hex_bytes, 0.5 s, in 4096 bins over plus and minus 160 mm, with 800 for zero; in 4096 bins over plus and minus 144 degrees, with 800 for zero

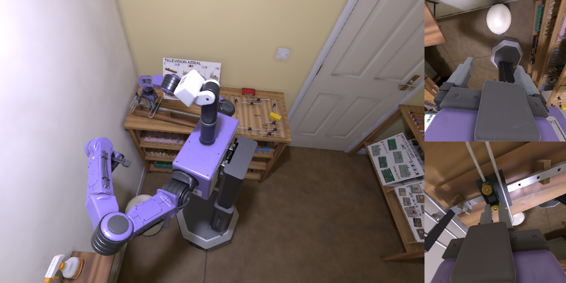R -355 1127 1038, 0 100 0, 92 0 -40, 18. L -380 911 421, 0 100 0, 41 0 91, 94. Base. Camera 1233, 5 83 55, 100 -6 0

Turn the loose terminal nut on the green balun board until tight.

7FF8008007FF804B63D97800800800800800800000800800800
